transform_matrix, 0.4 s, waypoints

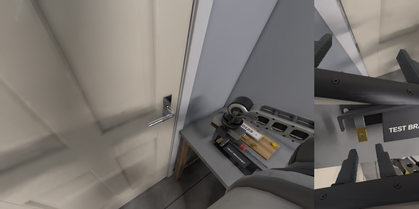R 257 -422 885, 0 1 -100, -99 -14 0, 30. L 222 446 1326, 83 -15 -54, -34 -90 -28, 110. Base. Head -26 41. Camera 116 -36 1364, 68 -33 -66, -44 -90 0
right matrix: 0.137 -0.991 0.001 0.257 -0.991 -0.137 0.010 -0.422 -0.009 -0.002 -1.000 0.885; gripper: 0.030
left matrix: 0.443 -0.341 0.829 0.222 -0.417 -0.897 -0.146 0.446 0.793 -0.281 -0.540 1.326; gripper: 0.110
base: 0.000 0.000 0.000
head: -0.451 0.720

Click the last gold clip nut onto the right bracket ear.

right matrix: 0.587 -0.809 -0.035 0.242 -0.808 -0.588 0.042 -0.458 -0.055 0.004 -0.998 0.896
left matrix: 0.443 -0.341 0.829 0.221 -0.417 -0.897 -0.145 0.446 0.793 -0.282 -0.540 1.326
base: 0.000 0.001 0.001
head: -0.449 0.719
